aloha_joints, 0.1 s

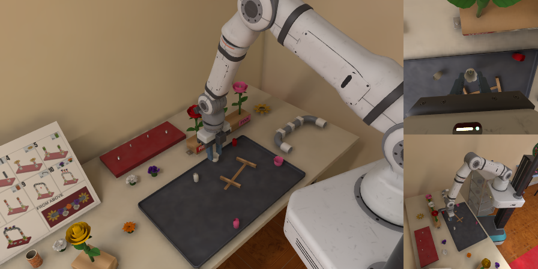R joints -22 60 97 0 22 2, 570 203 782, 1 0 -100, 34 -94 0, 30. Torso joints 596. Base. Camera -202 500 1553, 73 -24 -63, -36 -93 -6
[-0.379, 1.054, 1.684, -0.004, 0.392, 0.033, 0.27, 0.596, 0.000, 0.000, 0.000]

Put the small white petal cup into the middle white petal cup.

[-0.361, 0.965, 1.695, -0.002, 0.472, 0.014, 0.27, 0.596, 0.000, 0.000, 0.000]
